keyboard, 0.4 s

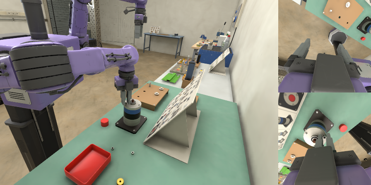R -39 350 576, 0 100 0, -92 0 -39, 15. L 4 104 1008, 0 100 0, -17 0 -99, 94. Base. Camera 488, 3 46 89, 100 -7 0

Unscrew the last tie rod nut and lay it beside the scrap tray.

R> d1 r1 e44
